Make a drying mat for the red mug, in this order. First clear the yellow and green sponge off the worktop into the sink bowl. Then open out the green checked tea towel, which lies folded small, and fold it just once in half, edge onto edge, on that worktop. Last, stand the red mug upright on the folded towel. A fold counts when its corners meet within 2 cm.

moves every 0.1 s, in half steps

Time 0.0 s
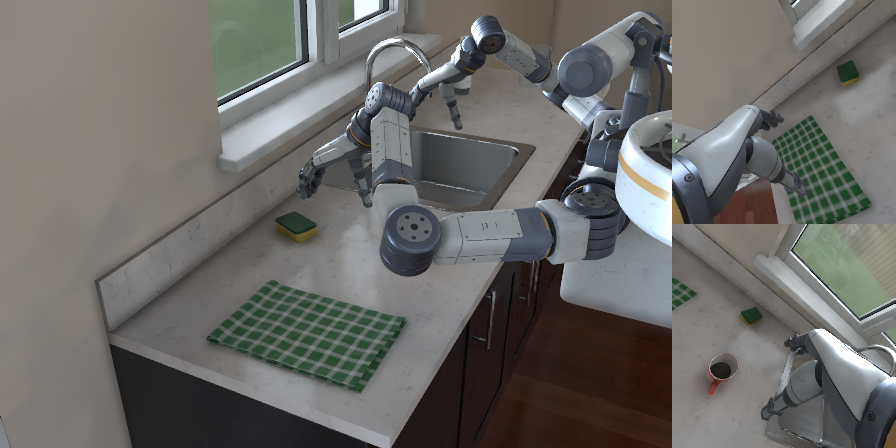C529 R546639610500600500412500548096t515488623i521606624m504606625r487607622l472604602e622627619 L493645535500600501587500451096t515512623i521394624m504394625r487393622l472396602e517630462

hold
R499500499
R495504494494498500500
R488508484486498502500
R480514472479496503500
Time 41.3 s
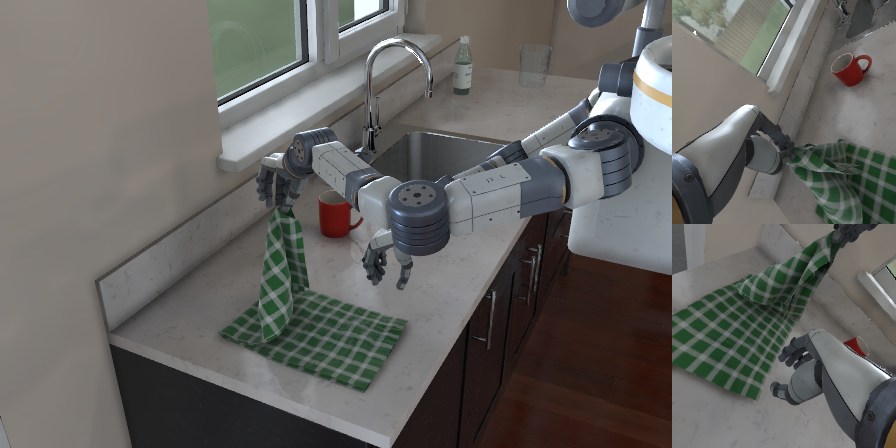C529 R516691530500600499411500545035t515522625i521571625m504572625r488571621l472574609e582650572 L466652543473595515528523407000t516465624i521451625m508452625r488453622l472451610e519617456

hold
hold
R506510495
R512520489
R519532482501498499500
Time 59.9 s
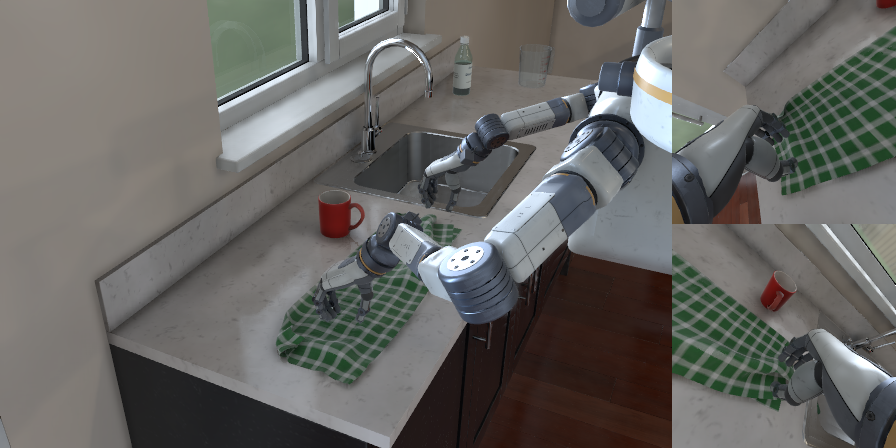C529 R552691610500600500413500549034t515523624i521571625m504571625r487572621l472574609e640631614 L495691507500600500588500452034t515477624i521428625m504429625r488428622l472427609e535626430

R509510510499490499500t501516496i500492498m500496499 L500510479500504500500
R515514516500484500500t500505499i500497499m500499500 L497514467499504499500t500499500i500499500m499500500
R522520521500478500500t502516496i499491498m500495499 L496518460499504499500t501492498i500503499m500502499
R526524525500474500500t500498501i500501501m500500501 L496522455500506500500t500501500i500499500m500500501
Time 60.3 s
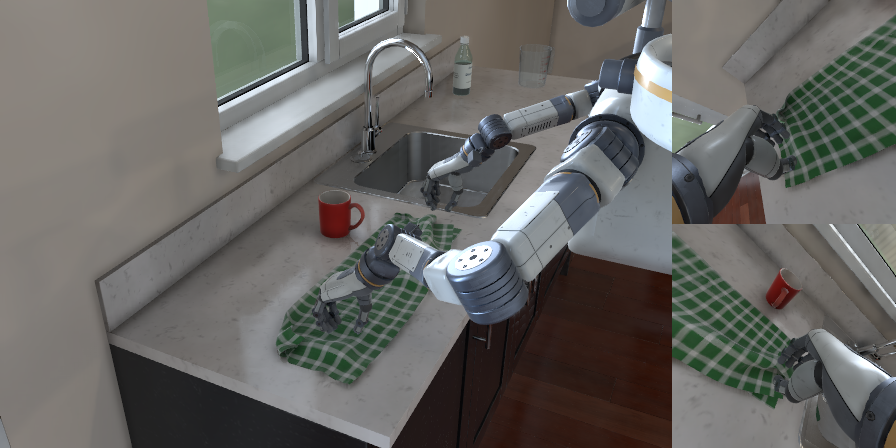C529 R555694613500600500408501539019t516533622i521565624m504568625r487568621l472570609e643628614 L494694500500600500586500449027t515473624i521431625m504432625r488432622l472430609e537624426

R527526530500472500500t501509497i500495499m500497499 L497526452500508500500t500494499i500504500m500502500
R523526525500474500500t499489503i500504502m500500501 L495526456t501488497i500507499m500504499
R516524521500480500500 L496526463500504500500t501483495i500510498m500505498
R511528515500488500500i500504501 L498528474t500506502i500498501m500499501
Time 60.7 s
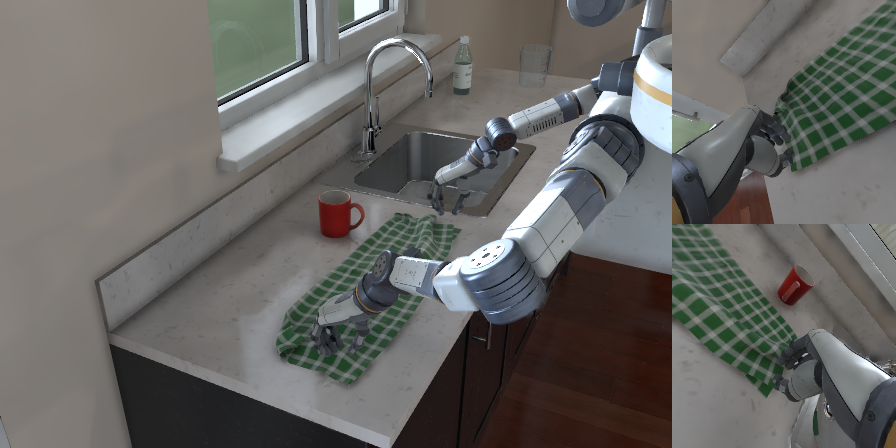C529 R560700618501600499402501521021t515530624i521566625m504567625r487568621l472570609e646625615 L493699491500600500584500446009t516461621i521438624m504436624r488432622l472430609e540621422

R505532509 L499530487500502500500m500497501
R498534504 L499530493
R491530502 L500526497
R486524502 L501526499
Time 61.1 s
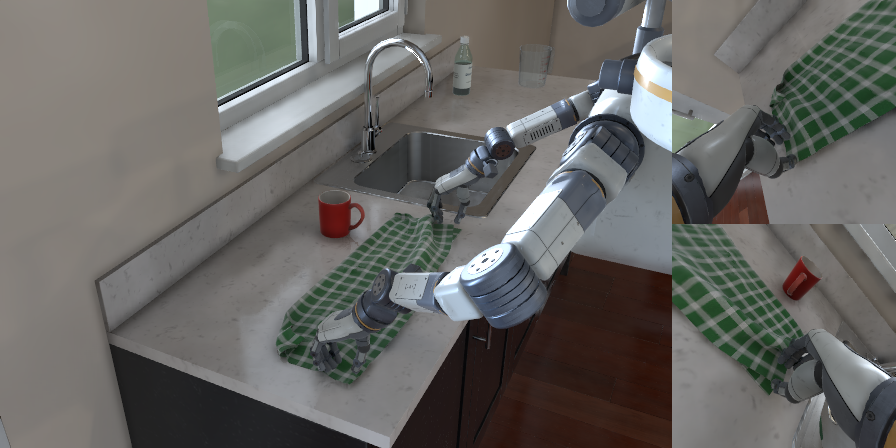C529 R560706620501600499402501519026t515527624i521567625m504567625r487568621l472570609e644628614 L493705489500600500583500445025t515473625i521433626m504433625r488432622l472430609e541623423

R486516502 L501522499
R490506501 L500512500
R496502501 L500504500
hold
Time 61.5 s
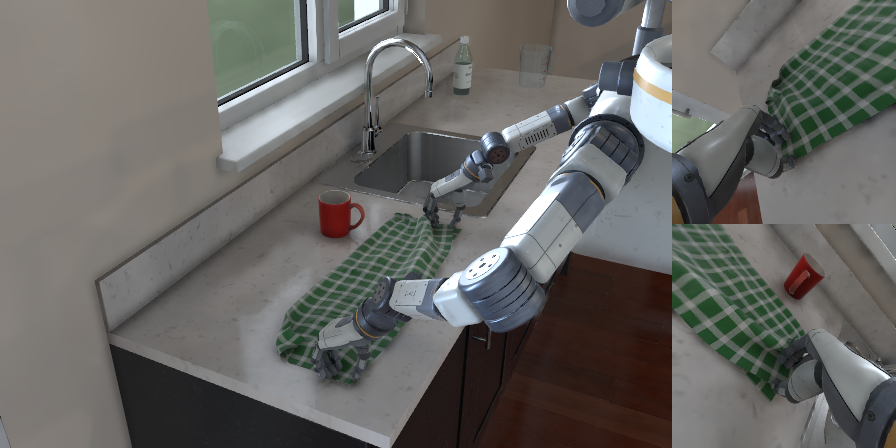C529 R558709620501600499402501519026t515526624i521567625m504567625r487568621l472570609e642630614 L493709489500600500584500445026t515473625i521433626m504433625r488432622l472430609e541625423

L500500500
hold
R500502500 L500502500
R500504500 L500504500
R501506499 L500506500
R501506499 L500506500
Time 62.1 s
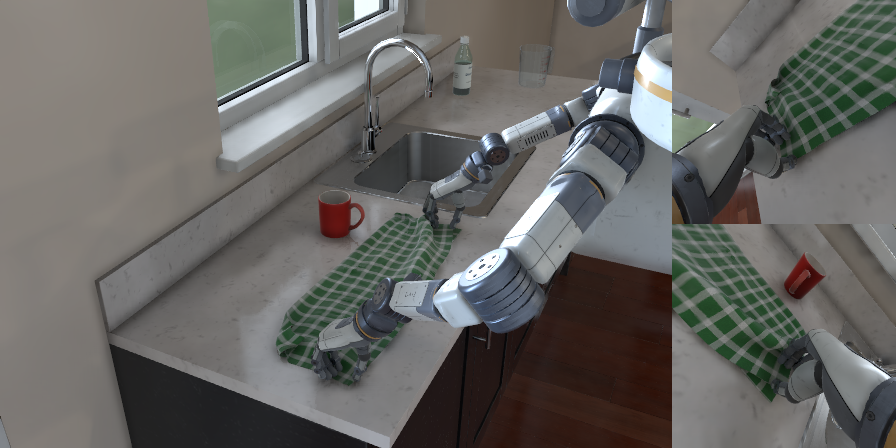C529 R558709620500600499402501519026t515526624i521567625m504567625r487568621l472570609e642631614 L493709489500600500584500445026t515473625i521433626m504433625r488432622l472430609e541625424

R500506500 L500506500
R500506500t500506500i500496500m500495500r500495500l500495500 Lt500493500i500505500m500505500r500505500l500505500
R500504500
R500504500i500496500m500495500r500495500l500495500 Lt500493500i500505500m500505500r500505500l500505500
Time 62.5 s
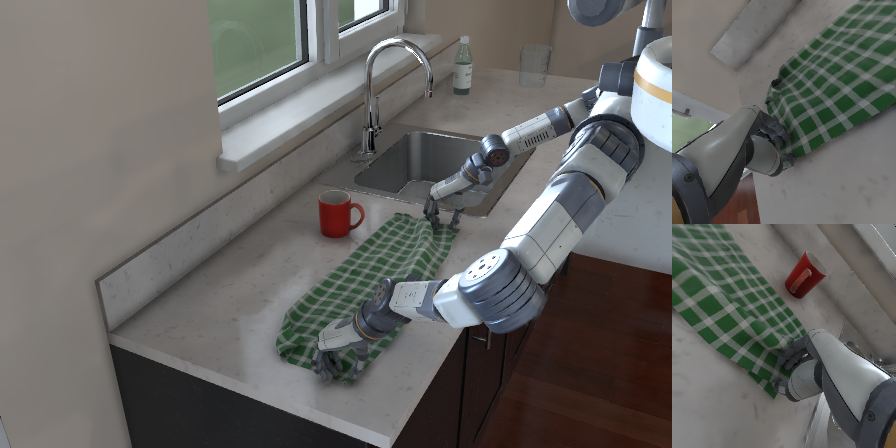C529 R558710620500600499402500519019t515530625i521564625m504564625r487564621l472567609e641631614 L493710489500600500584501445018t515469625i521436626m504436625r488435622l472434609e540626424

R500506500t500505500i500496500m500495500r500495500l500495500 Lt500494500i500506500m500505500r500505500l501505500
Rt500505500i500496500m500495500r500495500l500495500 Lt500494500i500505500m500505500r500505500l501505500
Rt500506500i500496500m500494500r500495500l501495500 L501508499t500494500i500506500m500505500r500505500l500505500
Rt500507499i500495500m500494499r500495500l501495500 L501508499t500494499i500507499m500505500r500505500l500505500
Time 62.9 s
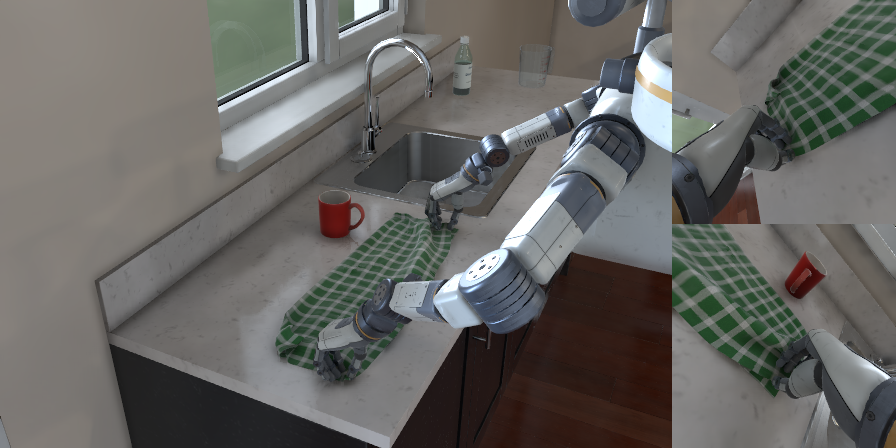C529 R558710620500600500402500519013t515532625i521560625m504559626r487558621l472561609e641631613 L493709489499600500584501445007t515463625i521441626m504442625r488441622l473440609e540626424

Rt500502499i500495500m500494499r500495500l500495500 Lt500492499i500507499m500505500r500505500l500505500
Ri500495500m501494499r500495500l500495500 L503506497t500492499i500502499m500505500r500505500l500505500
Ri500495500m501495500r500495500l500495500 L503506497t500497499m500505500r500505500l500505500
Ri500494500m500495500r500495500l500495500 Lt501499499m500506500r500505500l500505500
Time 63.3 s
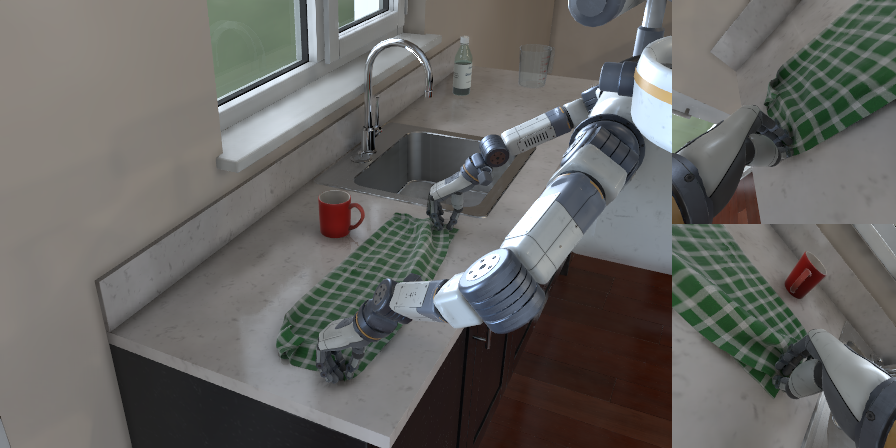C529 R557710620500600500402500519007t515532625i521555626m504553625r487552622l472554609e641631613 L493710489500600500584500445000t515459625i521443626m504447626r488447622l472446609e541626424

Ri500494499m500495500r500495500l500495500 Lm500506499r500505500l500505500
Ri500493498m500494499l500496500 Lt502484494i500508497m501504497r500503500l500502500
Rt501511497m500497498 Lt503469486i499515494m501506495
Rt502527491i499488495m501494496 Lt505460478i499520491m501509494
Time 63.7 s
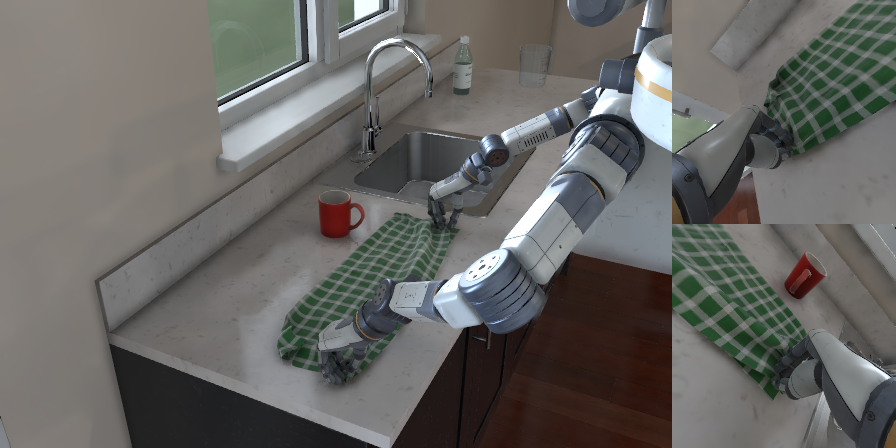C529 R557710620500600500402500519003t515532625i521549625m504549625r487548622l472549609e641631613 L493710489500600500584500445000t516458624i521445625m504449625r487452622l472450609e541626424

R503508500t504539482i498482491m501492495 L501506501
Rt506536481i497479490m501493496 L500506500m501511494
Rt506529483i497481490m500492496
Rt506528484 L500506497
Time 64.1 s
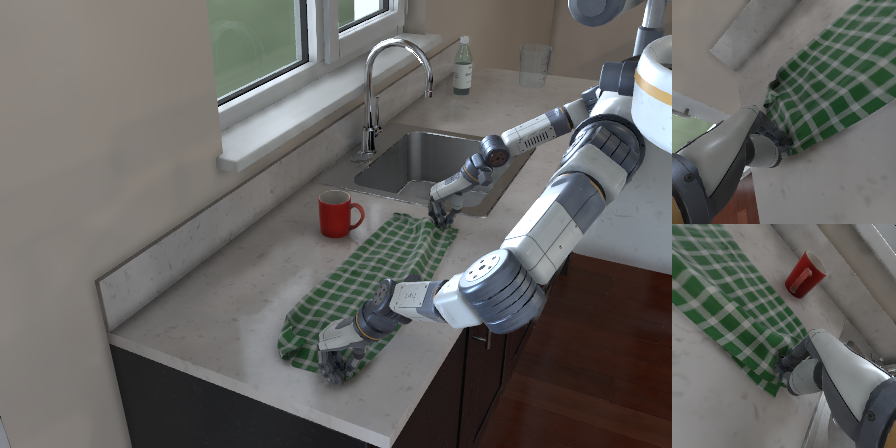C529 R558711620500600499402500519000t513545621i521548625m504548624r487547622l472549609e641631613 L493710489500600500583500445000t515456624i516444625m504448625r488452622l472450609e540626424

Rt506528484i497480489m501491495
R503506500t507528484m503491496
hold
Ri497481490
Rt507528484
hold
Rt507529484i497480489m503490495
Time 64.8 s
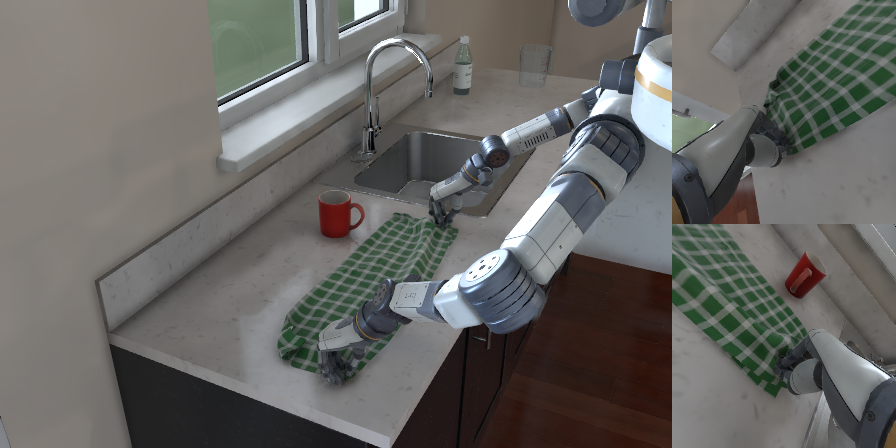C529 R558711620500600500402500519000t513546621i521547624m502547624r487547622l472549609e641631613 L493710489500600500583501445000t516456624i516444625m504449625r488452622l472450609e541626424

R501498499
R501488499
R499482501
R499482501t507528484
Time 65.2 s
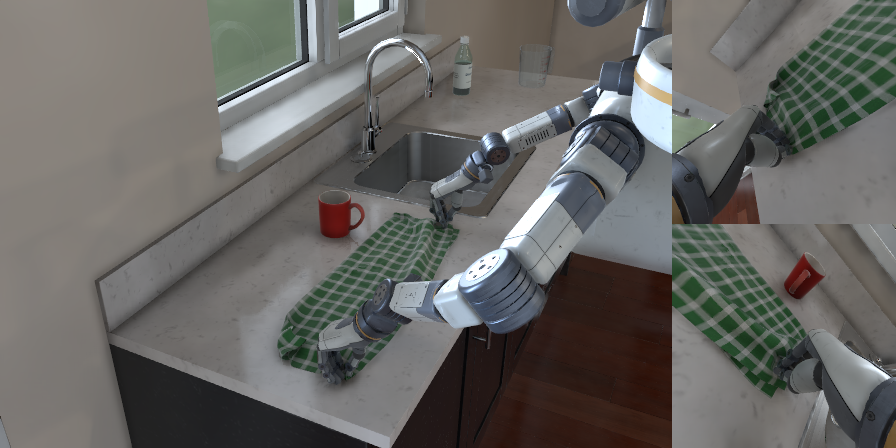C529 R558709620501600499402501519000t512547621i521546624m502547625r487547622l472549609e642630614 L493710489500600500584500445000t516456624i517444625m504449625r488452622l472450609e541626424

R499490499t505516492i498490495m502496497r500506501l499506501
Rt503492501i500509501m501512501r499514501l498515501
Rt503475503i501522501m500523501r500523500l500521500
R499500501t502474503i502520501m500521501r500516500
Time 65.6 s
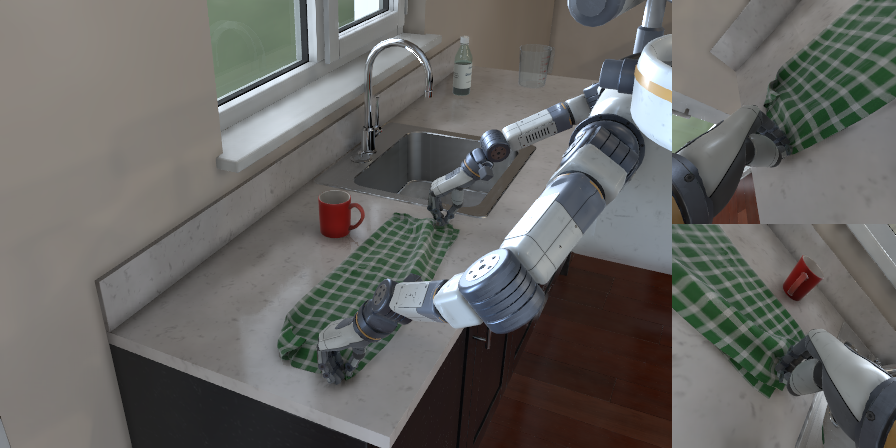C529 R558707620501600499402501519002t514540622i520556625m503558625r487561622l471562610e642630614 L493710489500600500584500445000t516456624i517444625m504449625r488452622l472450609e541626424

Rt501481502i501517500m501514500r501509499
Rm501506500r501505499l501506499
hold
Rr500503500
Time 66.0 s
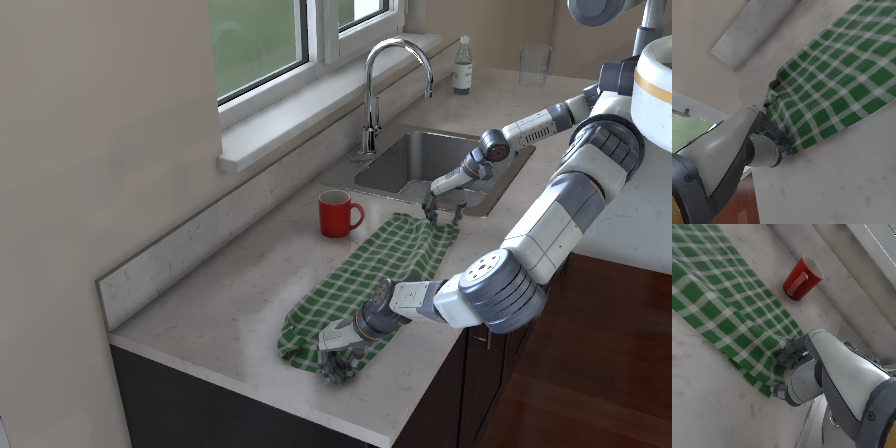C529 R558707620500600499402501519036t514521624i521572625m504572626r488572621l472573609e642629614 L493710489500600500584500445000t516456624i517444625m504449625r488452622l472450609e541626424

hold
Rl500501500
R499502501501496499500
R494506503503494500500
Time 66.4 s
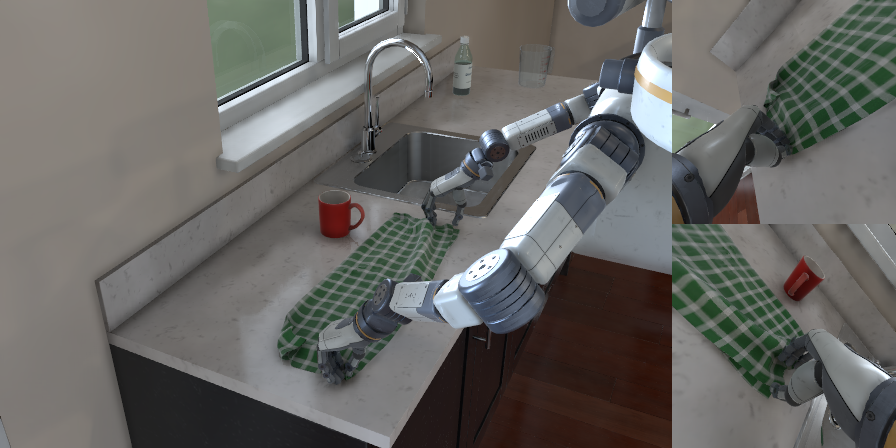C529 R558707620501600500402501518037t514521624i521573625m504572626r488573621l472575609e642630614 L493710489500600500584500445000t516456624i517444625m504449625r488452622l472450609e541626424

R491512502
R493514501500498500500
R496510501
hold
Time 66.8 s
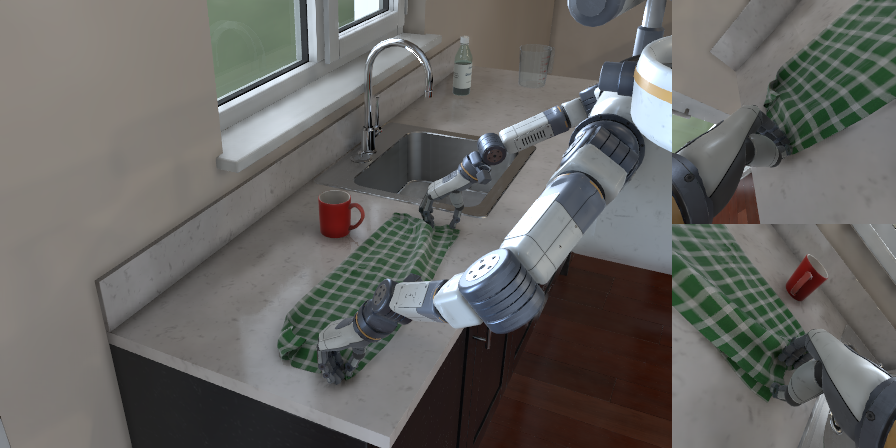C529 R556710620500600501401500516037t514521624i521572625m504572626r488573621l472575609e640631614 L493710489500600500584500445000t516456624i517444625m504449625r488452622l472450609e541626424

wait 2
R500502500m501500499
R500506500
hold
R499506499
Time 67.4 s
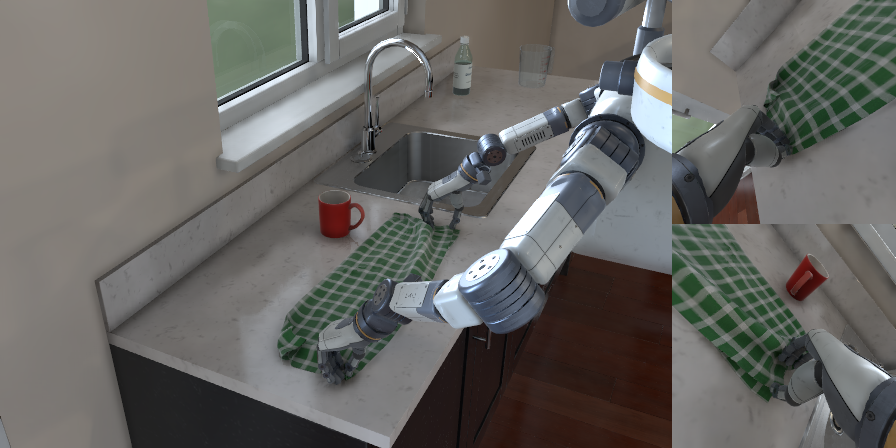C529 R556710621500600501401500516037t514521624i521572625m504572624r488573621l472575609e640631614 L493710489500600500584500445000t516456624i517444625m504449625r488452622l472450609e541626424

R500508500
Rt501505500i500495500m500497501r500495500l500494500
hold
Rt500505500m500497501r500495500
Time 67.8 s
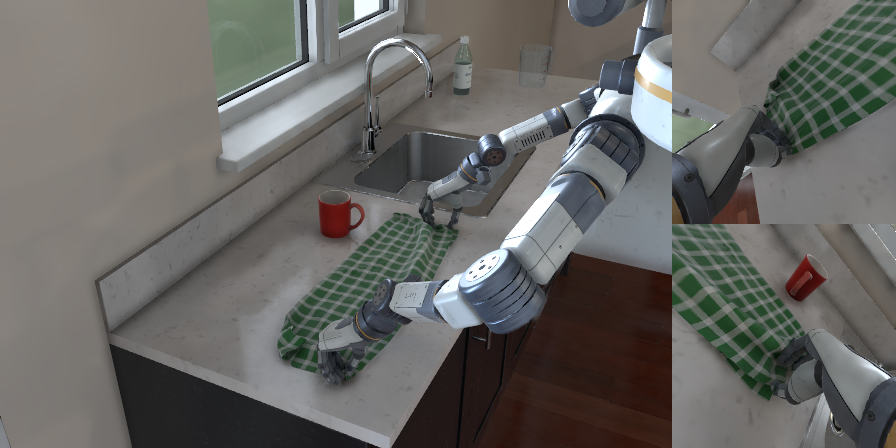C529 R556710621500600501401499516029t515525624i521569625m504569625r488568621l472570609e640632614 L493710489500600500583501445000t516456624i517444625m504449625r488452622l472450609e541626424

Rt500504500i500495500m500496500r500495500l500495500
Rt500504500i500495500m500496500r500495500l500495500
Rt500504500i500495500m500496501r500495500l500495500
Rt500504500i500495500m500497501r500495500l500495500
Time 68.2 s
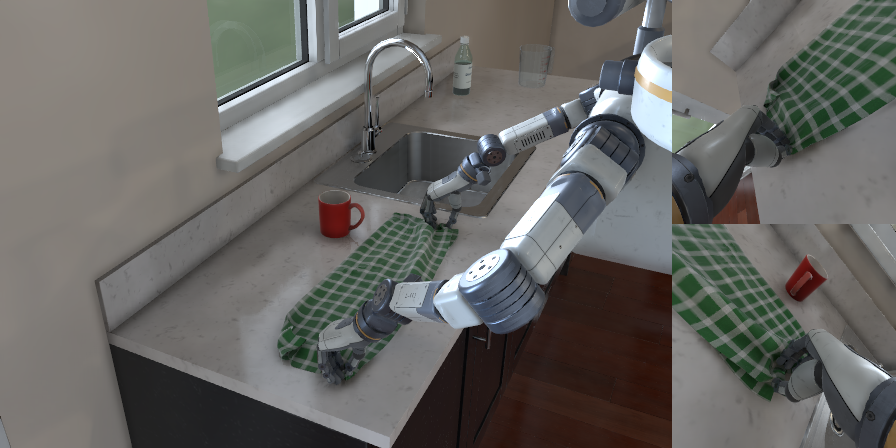C529 R556710621499600501401499516021t515529624i521564626m504564625r488563622l472564609e640632614 L493710489500600500583501445000t516456624i517444625m504449625r488452622l472450609e541626424

Rt500505500i500494500m500496501r500495500l500495500
R504510499t500505500i500494500m500496500r500495500l500495500
Rt500505500i500493500m500495500r500495500l500495500
R504508499t500505499i500493499m500496500r500495500l500495500
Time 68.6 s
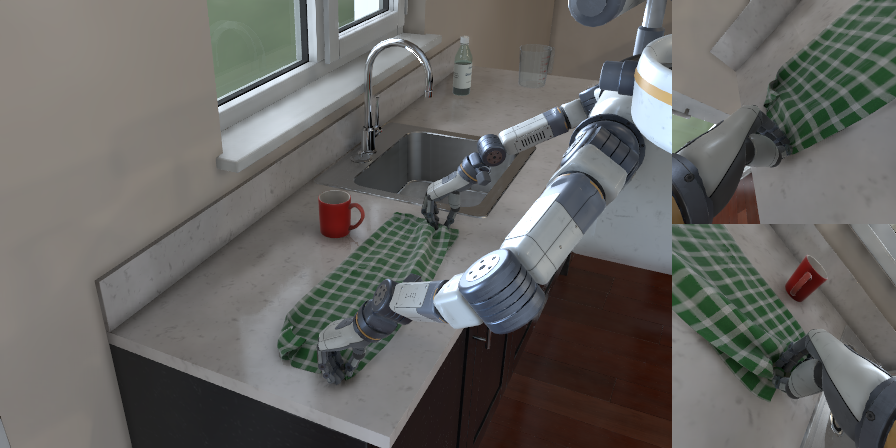C529 R556710621499600501401499516011t515533625i521559626m504559625r487557622l472559609e640632614 L493710489500600500583501445000t516456624i517444625m504449625r488452622l472450609e541626424

Rt500506500i500493500m500496501r500495500l500495500
Ri500493500m500496501r500495500l500495500
Rt500505500i500493499m500496500r500495500l501495500
Rt500506500i500493498m500495500r500495500l501495500
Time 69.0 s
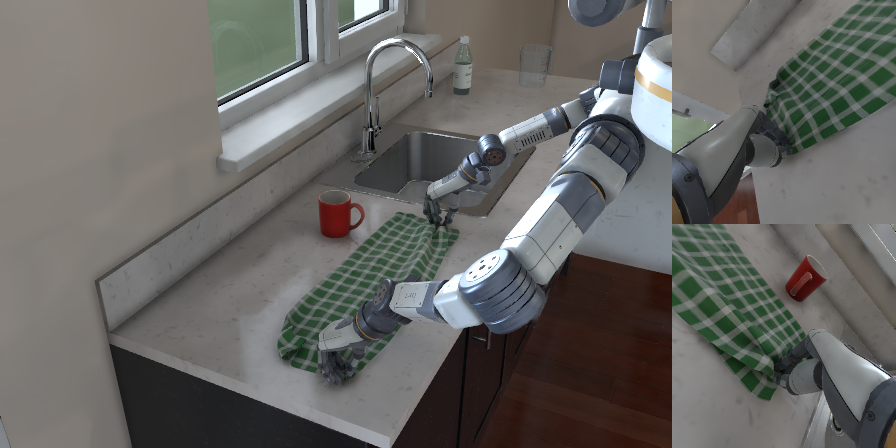C529 R556710620500600501401499516001t515537625i522552626m504554625r487550622l472552609e640632614 L493710489500600500583501445000t516456624i517444625m504449625r488452622l472450609e541626424

Rt500507499m500495500r500496500
Rt500503499i499496499m500495500l500498500
Rt500512496i498493497m500497498
Rt502527489i498485494m500494496
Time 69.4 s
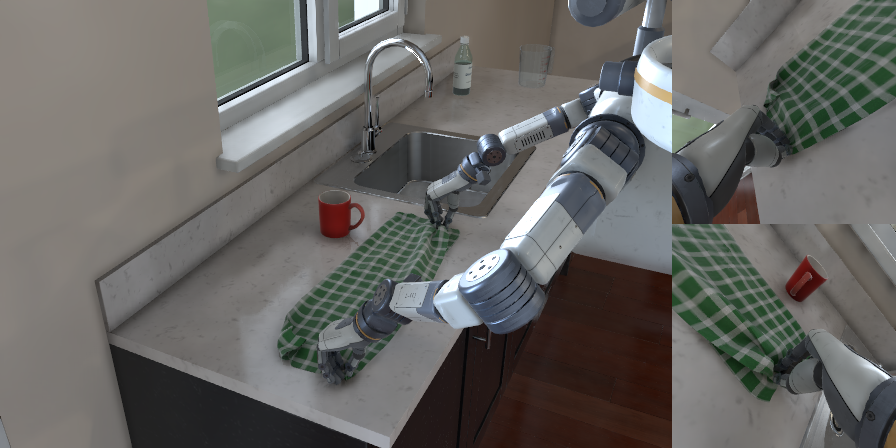C529 R556710620500600501401500516000t515536626i521550626m504552626r487547622l472549609e640632614 L493710489500600500583501445000t516456624i517444625m504449625r488452622l472450609e541626424

R503508500t505541480i497479490m500491494
Rt506544476i496477488m501489494
Ri494479489
Rt506542477i495477488
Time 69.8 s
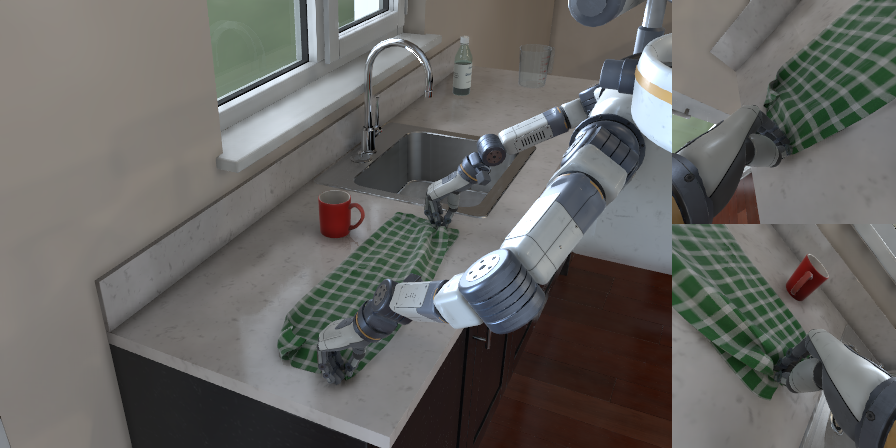C529 R556710621500600501401500516000t515539625i522550626m505553625r487547622l472549609e640632614 L493710489500600500584501445000t516456624i517444625m504449625r488452622l472450609e541626424

hold
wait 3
R500494500 L500496500
R499478501 L497484500
R493460504500502500500 L493468504
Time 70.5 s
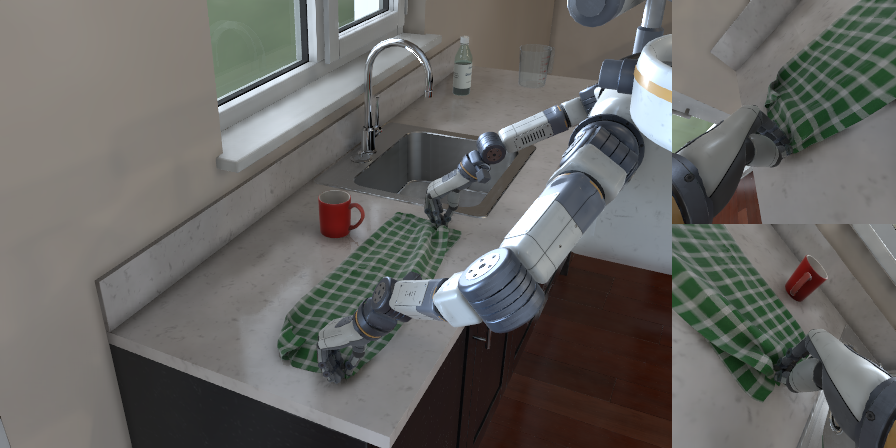C529 R556708621501600500401501516000t515540625i522550626m506553626r487547622l472549609e640630614 L493708489500600500584500445000t516456624i517444625m504449625r488452622l472450609e540625423

R491448505500506500500 L488458505500498500500
R491448508500518500500 L484454506500494500500
R491456508499530501500 L480454508500492500500
R491462508499534501500 L478456509499490499500
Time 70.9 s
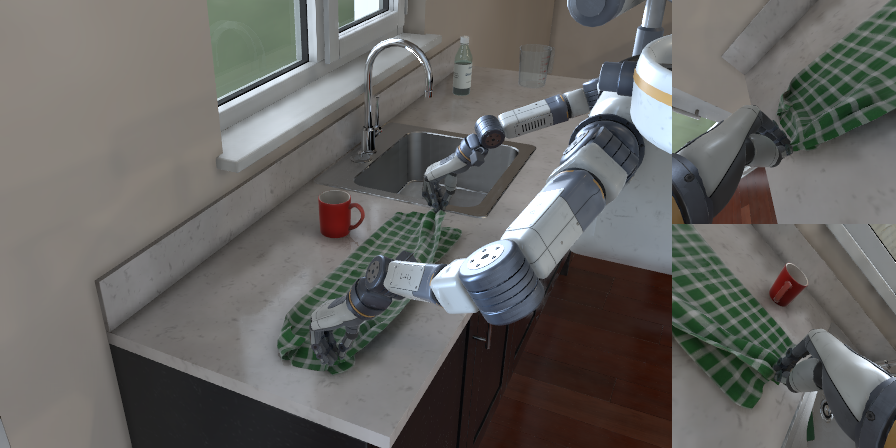C529 R554697622500600500404500529000t515540625i522550626m506553626r487547622l472549609e642627615 L490698490500600500585500448000t516456624i517444625m504449625r488452622l472450609e540621423

R493470507500528500500 L478464509499490499500
R494478505500520500500 L480472508499492501500
R496486504500514500500 L486480505499494501500
R499494501i496476488 L493490504500496500500
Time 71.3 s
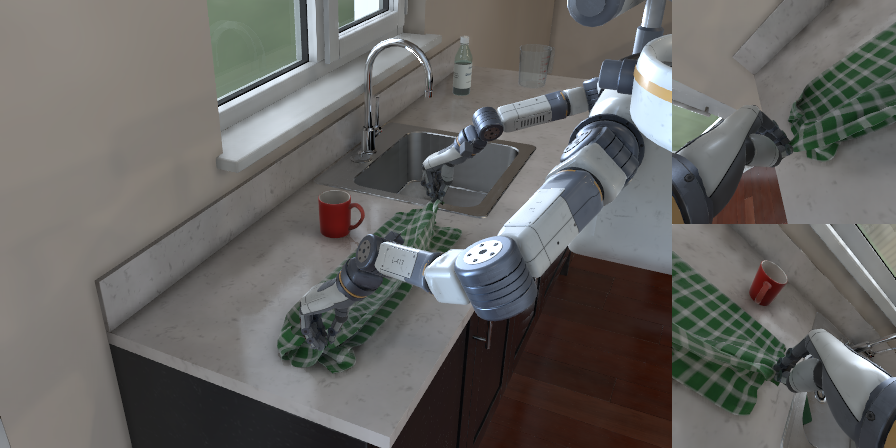C529 R553692623500600500410500545000t515540625i522551626m506553626r487547622l472549609e641628615 L486692492500600499589499454000t516456624i517444625m504449625r488452622l472450609e538621424

R500498500500502500500 L499498501
hold
hold
hold
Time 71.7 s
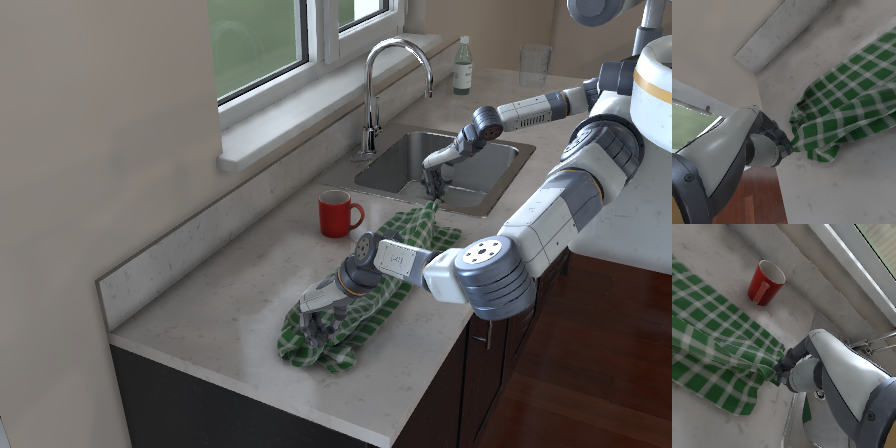C529 R553692623500600500411500545000t514540625i522551626m506553626r487547622l472549609e641628615 L486692492501600499589499454000t516456624i517444625m504449625r488452622l472450609e538621424

hold
hold
hold
R500498500 L500498500
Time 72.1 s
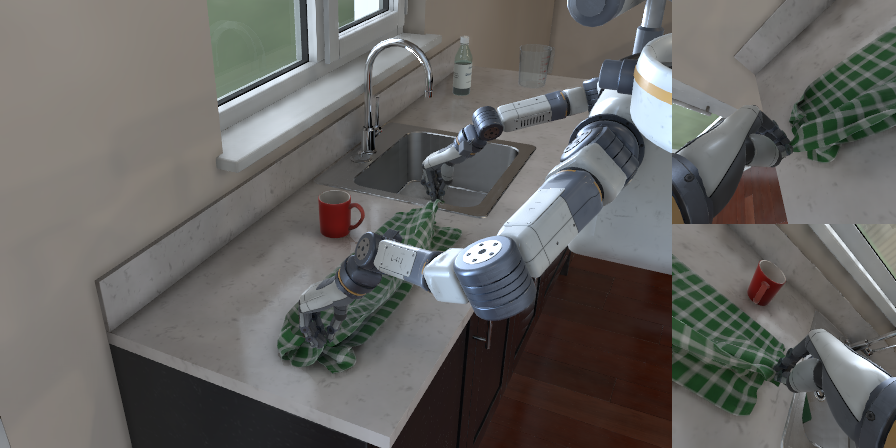C529 R553692623500600500411500545000t514540625i522551626m506553626r487547622l472549609e641628615 L486692492501600499589499454000t516456624i517444625m504449625r488452622l472450609e538621424

R501486499 L500486500501500501500
R501470499500500503500 L499470501503500503500
R503450497501502504500 L497450500503502506500
R506432495503502506500 L497432500504502507500
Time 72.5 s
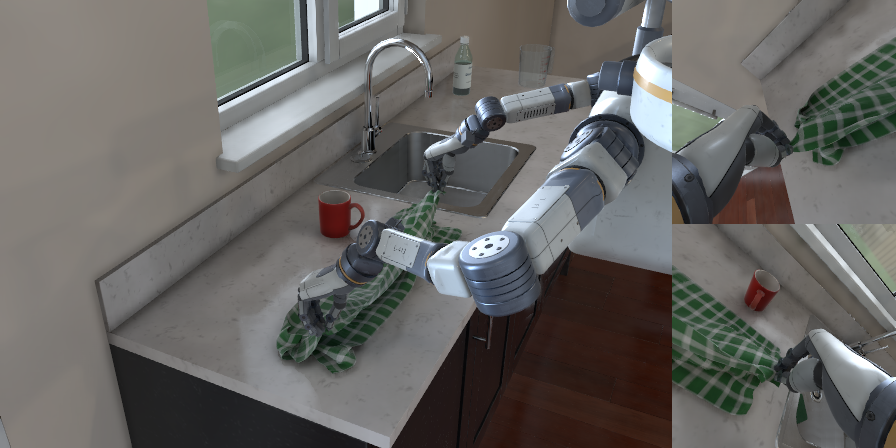C529 R553684623498600501411498546000t514540625i522551626m506553626r487547622l472549609e643625615 L485683492497600501589503454000t516456624i517444625m504449625r488452622l472450609e539618422

R509414495504502507500 L499414501504502507500
R509404495505502509500 L499404501504502507500
R512398495505502509500 L500398500505502509500
R515400492504502507500 L504400499507502507500
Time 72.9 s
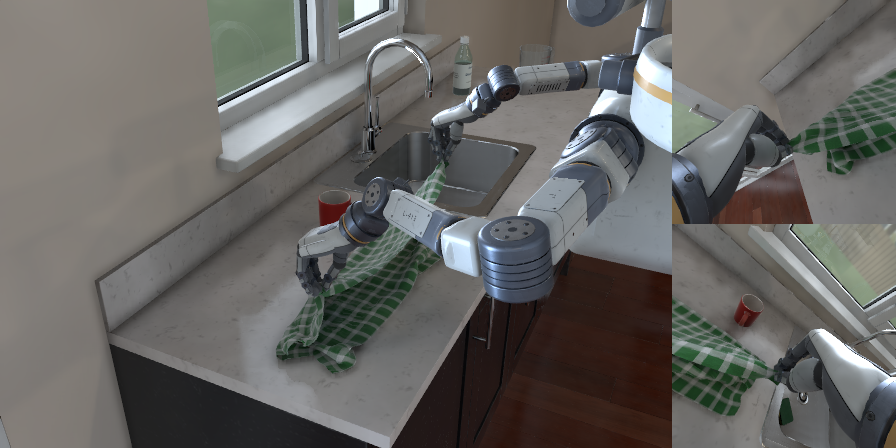C529 R555663622492600505412490547000t515540625i521551626m506553626r487547622l472549609e649616616 L485662492491600504588510453000t516456624i517444625m504449625r488452622l472450609e542611418

R517402489504502507500 L509400495507502507500
R520402487504502507500 L515400492505502509500
R525404486502502509500 L522404488505502509500
R529404484504500507500 L526404484505502509500
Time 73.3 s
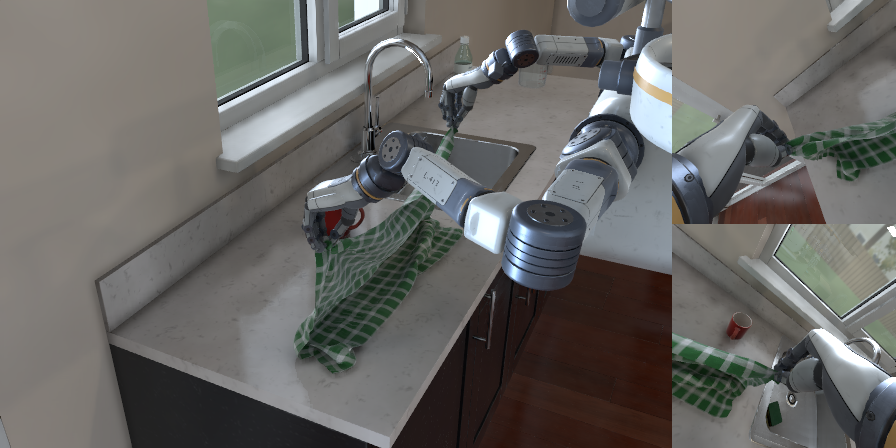C529 R560641619485599508414483548000t514540625i521551626m506553626r487547622l472549609e655607615 L489640490485598509586518452000t516456624i517444625m504449625r488452622l472450609e548604414

R535408482504500507500 L531406483504500507500
R536408480504500507500 L535408482504500507500
R538406479504500507500 L538408479504500507500e533490483
R539408478504500507500 L538408479505500506500e527496489
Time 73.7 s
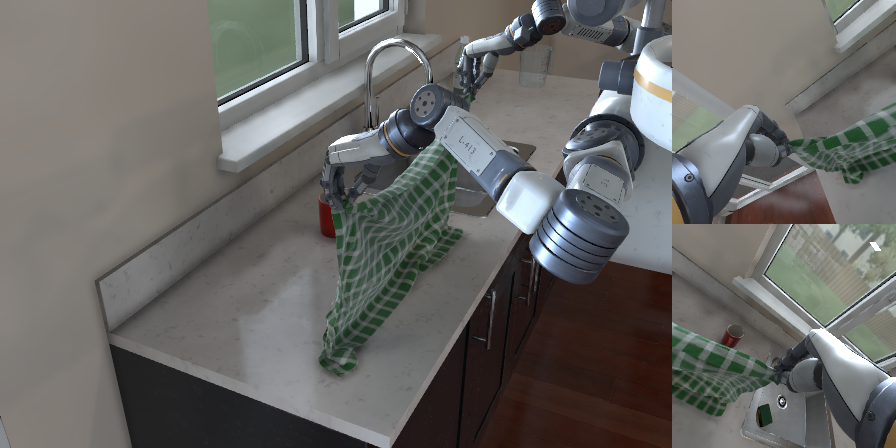C529 R568620615480597512415477548000t514540625i521551626m506553626r487547622l472549609e662600611 L497620486479597512585524453000t516456624i517444625m504449625r488452622l472450609e556599410

R538408479504500507500 L538408479505500506500
R536412480504500507500 L535414479503500506500
R531424483503500506500 L531422483503500506500
R526434484501500504500 L526434487504500504500
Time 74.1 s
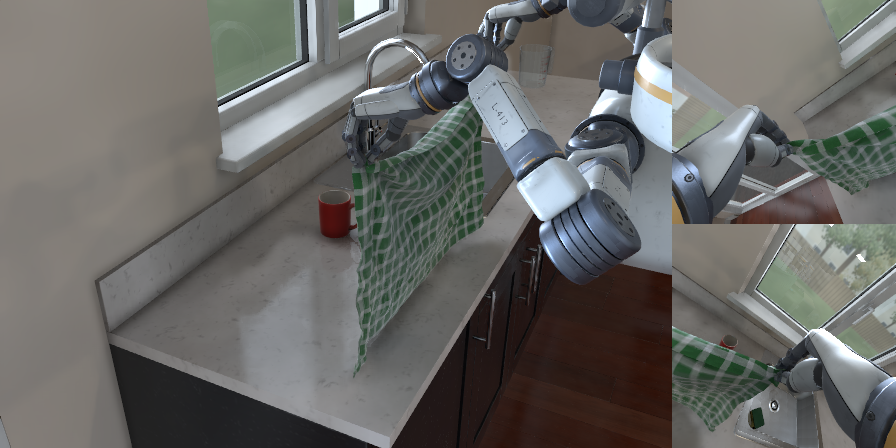C529 R576602611475596514417471547000t514540625i521551626m506553626r487547622l472549609e664599610 L504602481474596514583530453000t516456624i517444625m504449625r488452622l472450609e559599409

R519454491501498504500 L517454489503500503500
R512470495 L512470492501500501500
R507484496 L506484497
hold
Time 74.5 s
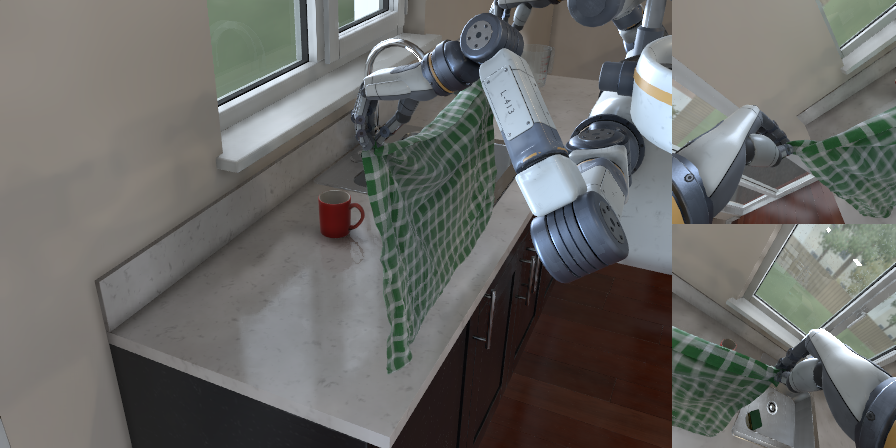C529 R578596609473595515417469546000t514540625i521551626m506553626r487547622l472549609e659601613 L507596480473595515583531454000t516456624i517444625m504449625r488452622l472450609e556599410

hold
hold
hold
hold
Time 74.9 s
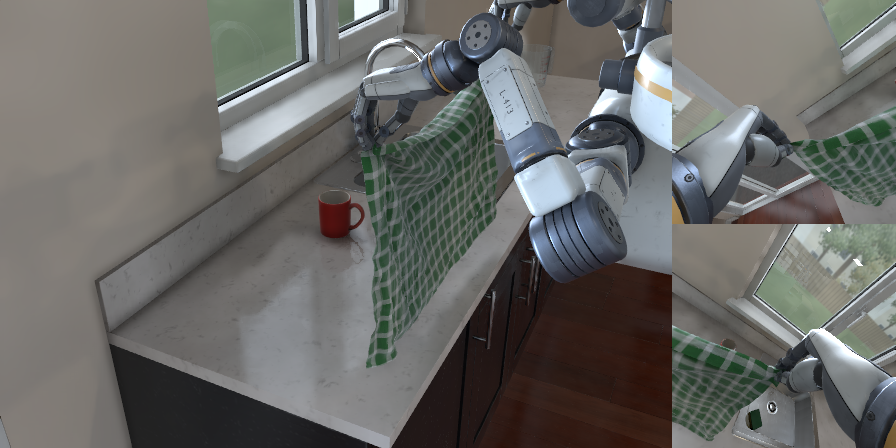C529 R578596609473595515417470546000t514540625i521551626m506553626r487547622l472549609e659601613 L506596480473595515583531454000t516456624i517444625m504449625r488452622l472450609e556599410

hold
hold
hold
hold
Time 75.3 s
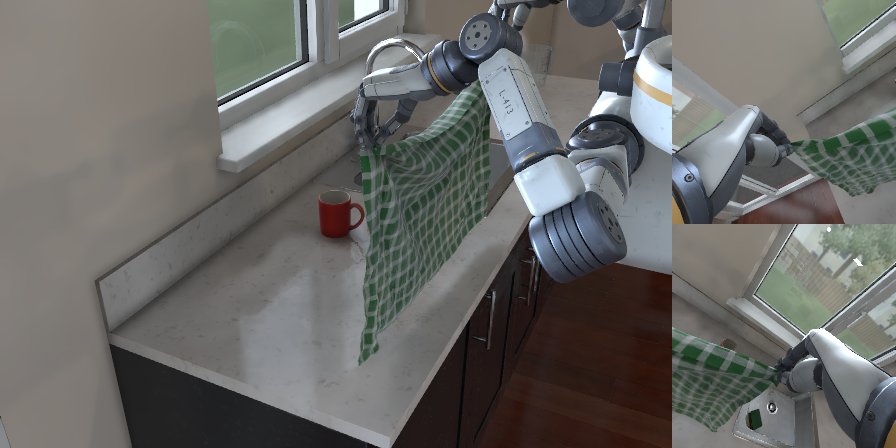C529 R578596609473595514417470546000t514540625i521551626m506553626r487547622l472549609e659601613 L506596480473595515583531454000t516456624i517444625m504449625r488452622l472450609e556599410

hold
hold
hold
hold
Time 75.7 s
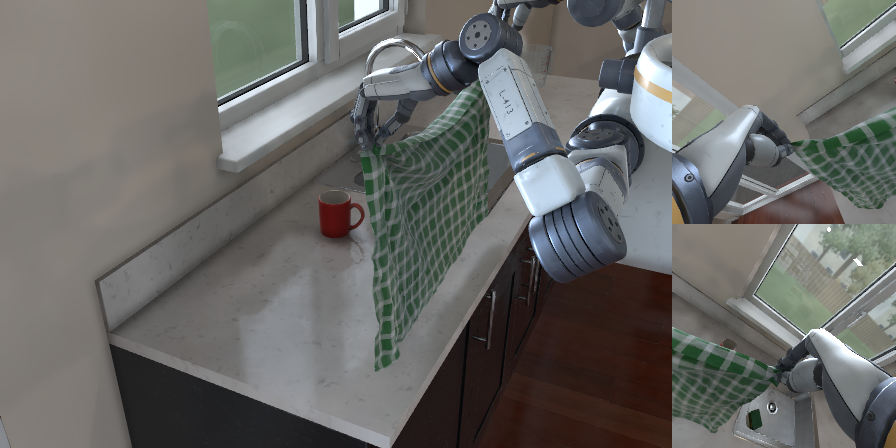C529 R578596609473595514417470546000t514540625i521551626m506553626r487547622l472549609e659601613 L506596480473595515583531454000t516456624i517444625m504449625r488452622l472450609e556599410

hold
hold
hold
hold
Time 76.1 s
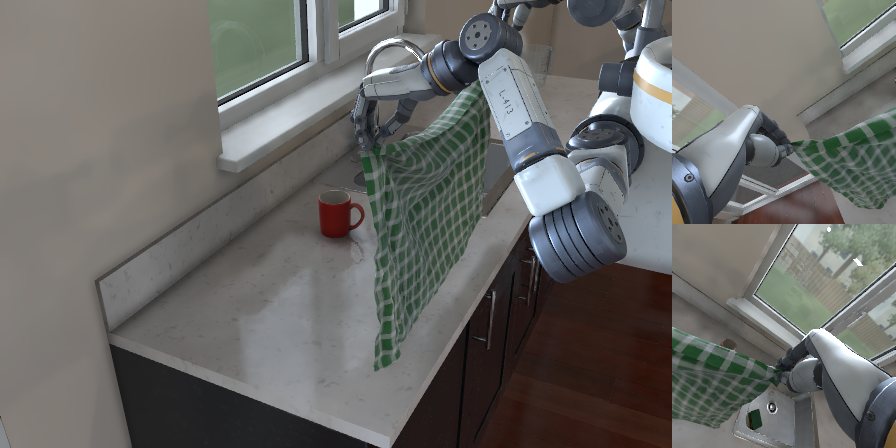C529 R578596609473595514417470546000t514540625i521551626m506553626r487547622l472549609e659601613 L506596480473595515583531454000t516456624i517444625m504449625r488452622l472450609e556599410

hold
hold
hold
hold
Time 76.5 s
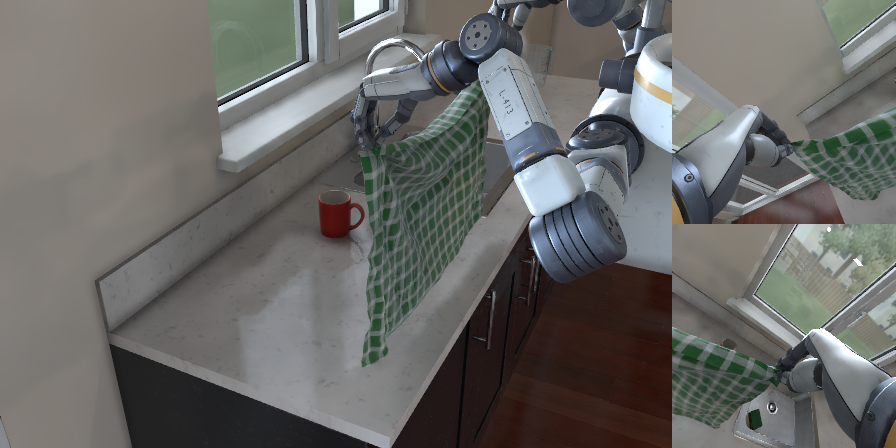C529 R578596609473595514417470546000t514540625i521551626m506553626r487547622l472549609e659601613 L506596480473595515583531454000t516456624i517444625m504449625r488452622l472450609e556599410

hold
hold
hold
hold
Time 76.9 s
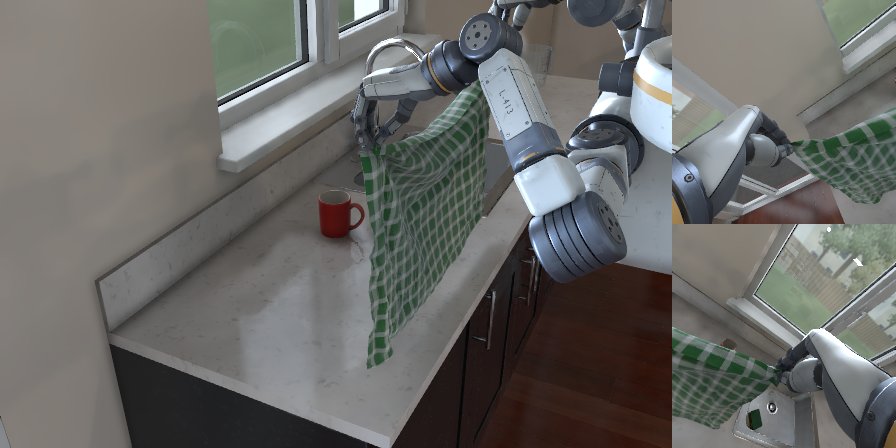C529 R578596609473595514417470546000t514540625i521551626m506553626r487547622l472549609e659601613 L506596480473595515583531454000t516456624i517444625m504449625r488452622l472450609e556599410

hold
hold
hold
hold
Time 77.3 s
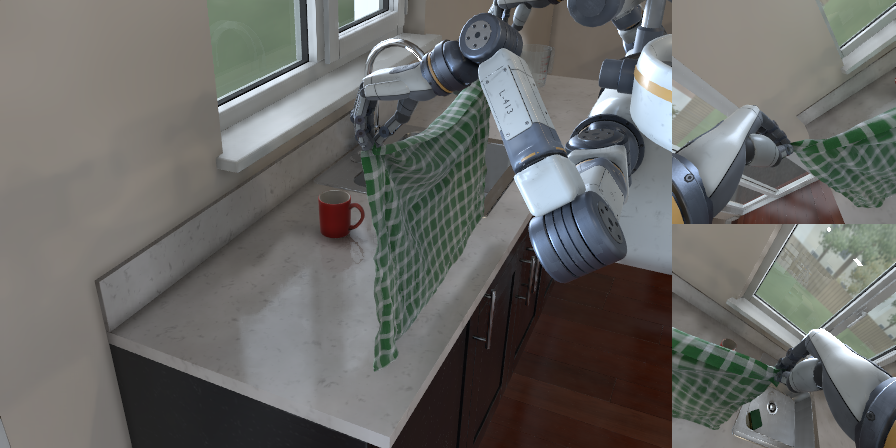C529 R578596609473595514417470546000t514540625i521551626m506553626r487547622l472549609e659601613 L506596480473595515583531454000t516456624i517444625m504449625r488452622l472450609e556599410

R493512504 L494512503
R485528508500502500500 L485526508
R480542510501502501500e532486482 L478542512
R471554516 L469554517
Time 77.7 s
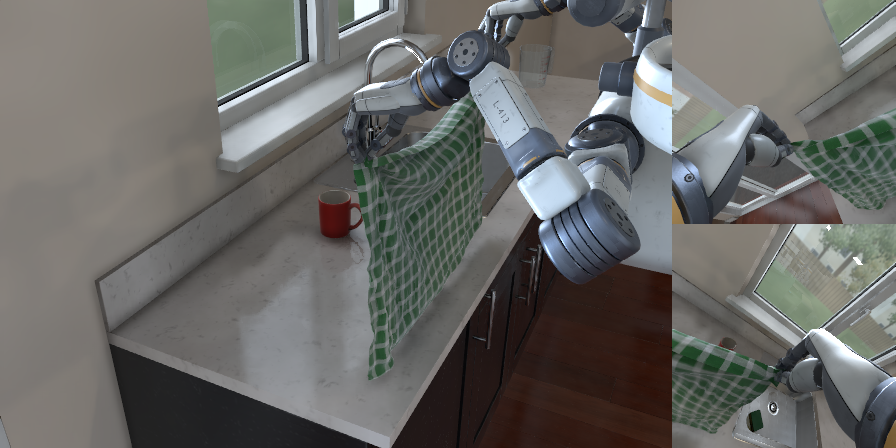C529 R574603611473595515417469547000t514540625i521551626m506553626r487547622l472549609e664599610 L503603482473595515583531454000t516456624i517444625m504449625r488452622l472450609e559599409

R461558522 L461558522
R452564528 L452562528
R445564531 L445566531
R443564533 L442564531500500503500
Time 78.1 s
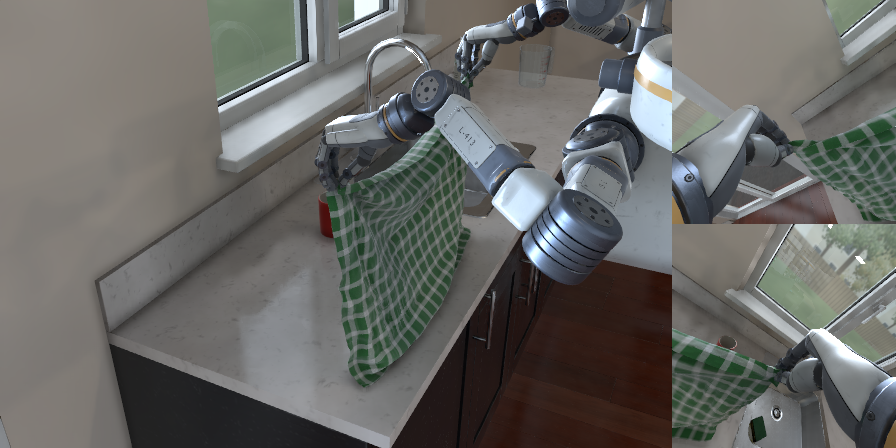C529 R563617617473595515417469547000t514540625i521551626m506553626r487547622l472549609e661601611 L492617489474595515583531454000t516456624i517444625m504449625r488452622l472450609e555600411

R443564533 L443564530
R443564533 L443564530
R443564533 L443564533
R443564533 L443564533
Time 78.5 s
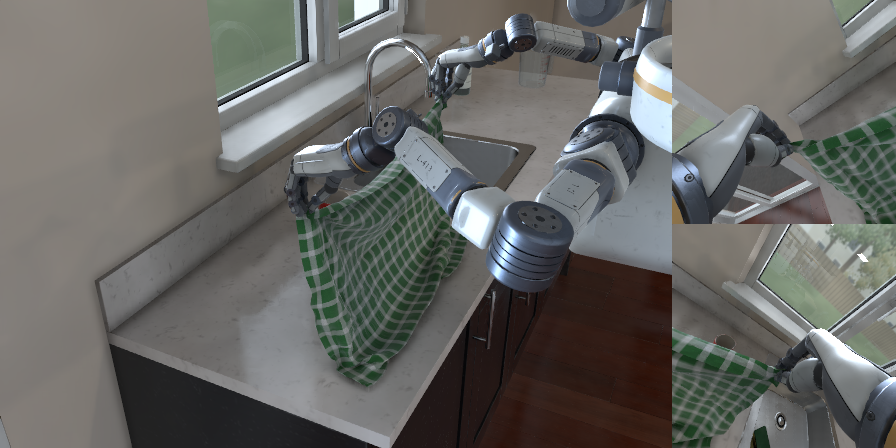C529 R552630624473595515417469547000t514540625i521551626m506553626r487547622l472549609e651609616 L481629495473595515583531454000t516456624i517444625m504449625r488452622l472450609e545605416

R443564533 L442566531
R443562533 L443564530
R443564533 L442564531
R443562533 L442564531e466534542
